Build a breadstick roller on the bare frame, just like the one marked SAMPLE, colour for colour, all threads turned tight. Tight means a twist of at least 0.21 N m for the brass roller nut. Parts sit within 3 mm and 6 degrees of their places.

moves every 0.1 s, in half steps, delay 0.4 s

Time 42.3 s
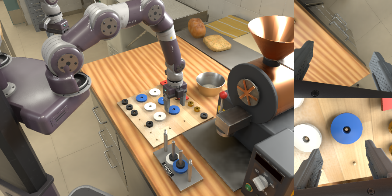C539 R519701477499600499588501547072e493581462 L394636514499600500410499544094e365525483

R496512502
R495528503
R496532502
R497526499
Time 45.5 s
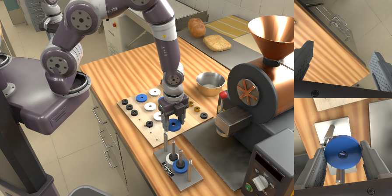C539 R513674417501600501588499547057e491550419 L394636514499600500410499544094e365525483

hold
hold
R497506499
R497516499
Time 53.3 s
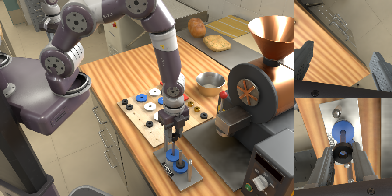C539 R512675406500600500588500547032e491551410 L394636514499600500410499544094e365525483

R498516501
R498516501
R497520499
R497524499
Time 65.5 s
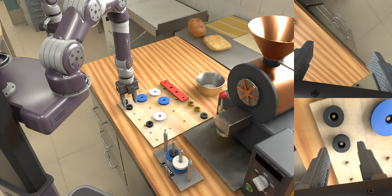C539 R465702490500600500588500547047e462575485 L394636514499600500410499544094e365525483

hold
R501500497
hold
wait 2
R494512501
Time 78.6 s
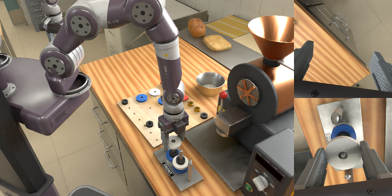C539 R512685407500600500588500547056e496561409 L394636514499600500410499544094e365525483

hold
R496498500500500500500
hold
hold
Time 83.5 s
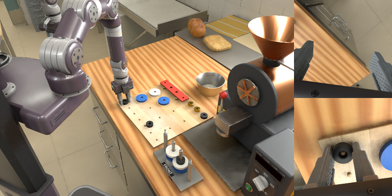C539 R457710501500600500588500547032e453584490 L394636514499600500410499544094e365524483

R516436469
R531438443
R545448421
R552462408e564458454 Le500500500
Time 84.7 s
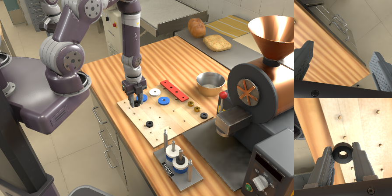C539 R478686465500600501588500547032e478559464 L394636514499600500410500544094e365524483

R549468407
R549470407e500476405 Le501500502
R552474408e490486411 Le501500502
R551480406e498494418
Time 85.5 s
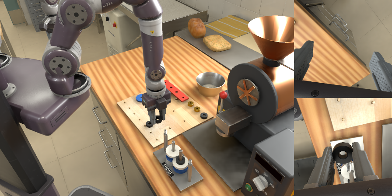C539 R501674425500600500588500547032e487549423 L394636514500600500410500544094e365524483

R516500465
hold
hold
hold
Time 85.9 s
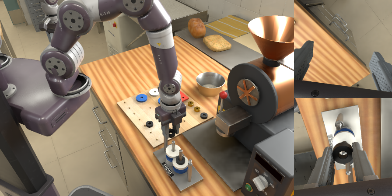C539 R511675407500600501588500547032e489552410 L394636513499600500410499544094e365525483

R500508500
R500518500
R498520501
R496518500
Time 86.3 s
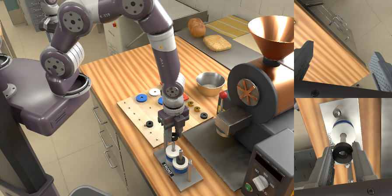C539 R512675406500600500588500547032e489552410 L394636514499600500410499544094e365525483

R496520500
R496528500
R498542501
R500550500
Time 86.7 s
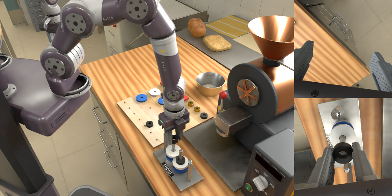C539 R512679406500600500588500547032e491555409 L394636514499600500410499544094e365525483

R499540498
R497524499499500498511
hold
hold
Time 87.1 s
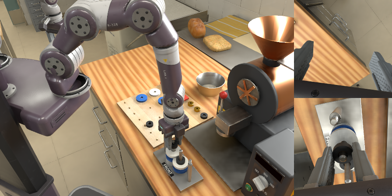C539 R512688406500600500588500547032e495563409 L394636514499600500410499544094e365525483

R498498501
hold
hold
hold
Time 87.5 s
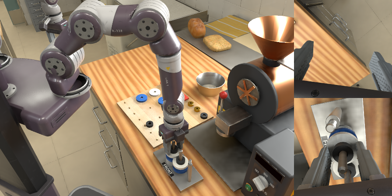C539 R512692406500600500588500547043e496566409 L394636514499600500410499544094e365525483

R498472501
R498442505
R496422522
R493420544
R493444573
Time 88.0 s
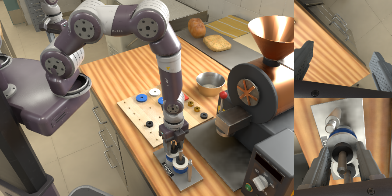C539 R512690406500600500588500547043e496565409 L394636514499600500410499544094e365525483

R492478598
R492504610
R492518610501500502500
R493530607
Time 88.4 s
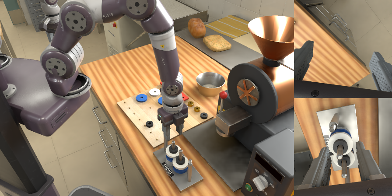C539 R512676413501600500588499547043e490553414 L394636514499600500410499544094e365525483

R492536606502500499529
R491540604502500499500
R490540602
R491540604
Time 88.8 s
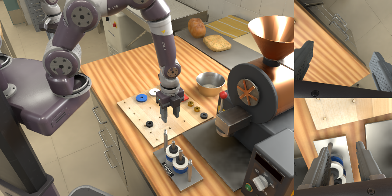C539 R511678439500600499588500547043e490555434 L394636514499600500410499544094e365525483

R492540606
R491540604
R492540601
R492540603
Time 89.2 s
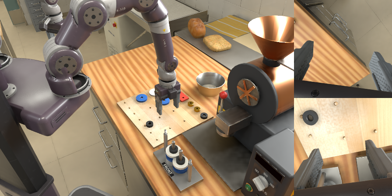C539 R510687461500600499588500547072e489564451 L394636514499600500410499544094e365525483

R492538601
R492532585
R493524565
R495512534
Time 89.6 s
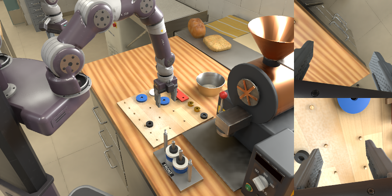C539 R509696484500600499588500547072e486576466 L394636514499600500410499544094e365525483

hold
R498498501
hold
R498500501
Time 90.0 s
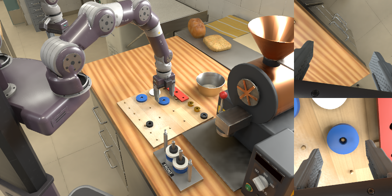C539 R508702498500600499588500547072e483584473 L394636514499600500410499544094e364525483

R496514502
R495526503
R494530501
R497526499
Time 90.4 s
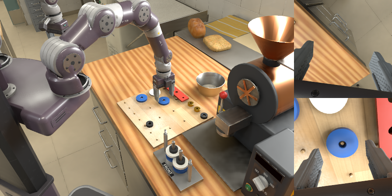C539 R508702498500600500588500547072e483585474 L394636514499600500410499544094e364525483

R497516499
hold
hold
R497496499500500500460
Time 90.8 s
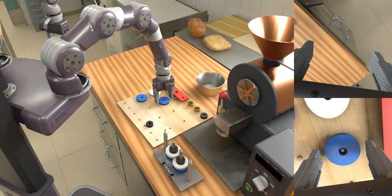C539 R507709499500600500588500547072e483590474 L394636514499600500410499544094e364525483

R497498499500500500460
R499498498500500500460
R499498498500500500490
R499494498500500500490
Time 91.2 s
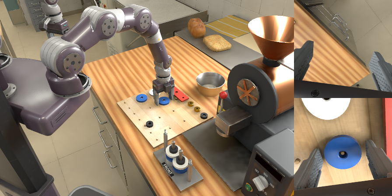C539 R507709499500600500588500547072e483591474 L394636514499600500410499544094e364525483

R497474499500500500490
R497450495
R500436470
R503434440
R506444416
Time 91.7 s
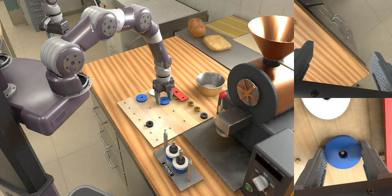C539 R507708498500600500588500547057e483589474 L394636514499600500410499544094e364525483

R508458401
R509466396
R509466396
R508466397
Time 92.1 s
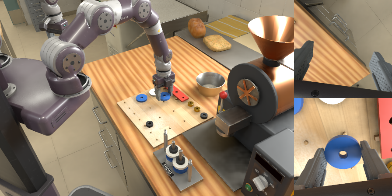C539 R508695490500600501588499547057e484574467 L394636514499600500410499544094e365525483

R506466398
R505466396
R507466395
R508466397
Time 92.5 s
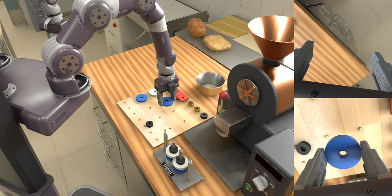C539 R510689471500600501588500547057e488567457 L394636514499600500410499544094e365525483

R508466397
R508470397
R508474397
R507480395
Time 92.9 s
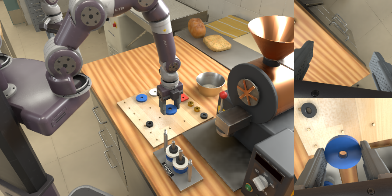C539 R513681446500600501588500547057e490557437 L394636514499600500410499544094e365525483

R507488393500500500500
R508496390
R508500397
R507500413
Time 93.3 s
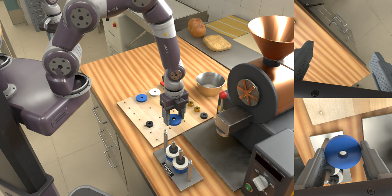C539 R515675424500600500588500547057e490553421 L394636514499600500410499544094e365525483

R504498433
R500498464
hold
R499498498
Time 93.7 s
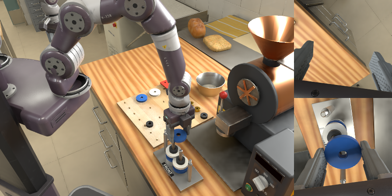C539 R517675405500600501588499547057e490553409 L394636514499600500410499544094e365525483

hold
R498500501
R497506499
R497514499
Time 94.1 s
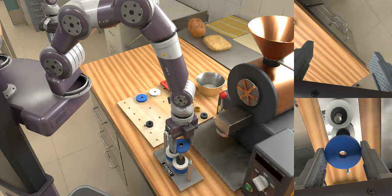C539 R517675395500600500588500547057e489554403 L394636514499600500410499544094e365525483

R498518501
R498520501
R498522501
R497528499
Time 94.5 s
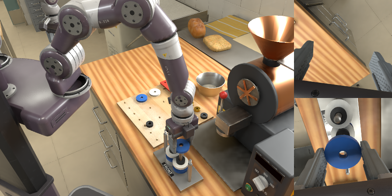C539 R518676395500600500588500547057e490556403 L394636514499600500410499544094e365525483

R497540499
R498550501
R498540501
R498524501499500498511
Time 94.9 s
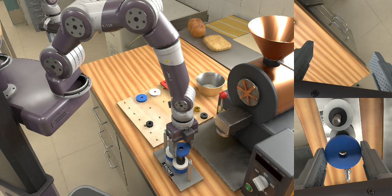C539 R518680395500600500588500547057e492559403 L394636514499600500410499544094e365525483

R497508499
hold
hold
R498498501
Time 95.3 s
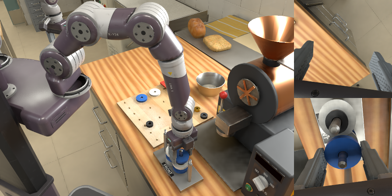C539 R518690395499600500588500547057e495567402 L394636514499600500410499544094e365525483

hold
hold
hold
hold
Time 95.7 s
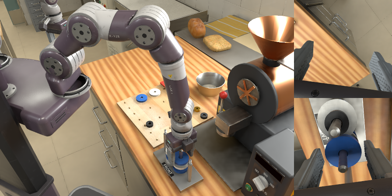C539 R518691395500600500588500547068e496568402 L394636514499600500410499544094e365525483

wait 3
R489480514500494500500
R482460534500486500500
R470450560500476500500
R461452581500468500500
R456454590501466502500
R456462590501466502479
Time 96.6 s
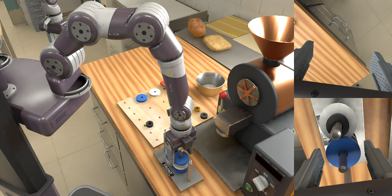C539 R516687399500600500586500551068e494564404 L394636513499600500410499544094e365525483

R458478585501464502500
R461494581501462502500
R463520577503466501500
R461542581503468501500
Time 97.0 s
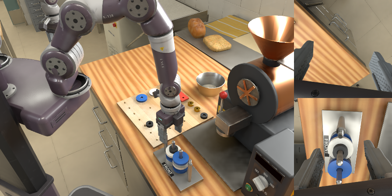C539 R508678417500600499571500570063e489554418 L394636514499600500410499544094e365525483

R460558579500470500500
R464562579500470500500
R466564578500468500500
R467562576502470499500
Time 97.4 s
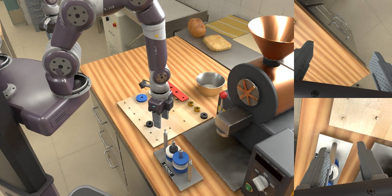C539 R500682435500600500551500586047e489556433 L394636514499600500410499544094e365525483

R470552563502474499500
R476538544502480499500
R487520523
R495506507
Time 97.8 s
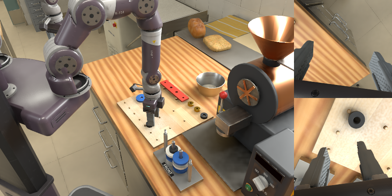C539 R492697452500600499530501595047e488570450 L394636514499600500410499544094e365525483

hold
hold
R496514500500498500500
R496530500
